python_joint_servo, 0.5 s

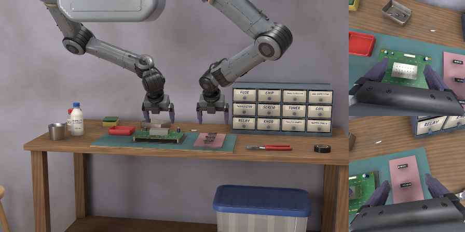R joints -8 54 -41 113 -3 -49 -114, 384 -284 854, 54 0 -84, 0 -100 0, 94. L joints 49 4 -105 86 -44 -74 -32, 390 -64 852, 60 0 -80, 0 -100 0, 94. Torso joints 560. Base. Camera -1628 -504 1260, 97 18 -19, 19 -98 0
right.servo_j([-0.136, 0.943, -0.719, 1.966, -0.060, -0.861, -1.986])
right.gripper.move(0.094)
left.servo_j([0.861, 0.075, -1.829, 1.495, -0.765, -1.297, -0.562])
left.gripper.move(0.094)
torso.move(0.560)
base.move(0.000, 0.000, 0.000)

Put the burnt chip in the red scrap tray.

right.servo_j([-0.155, 0.894, -0.807, 1.895, 0.076, -0.825, -2.075])
left.servo_j([0.887, 0.001, -2.012, 1.373, -0.600, -1.224, -0.544])
left.gripper.move(0.054)
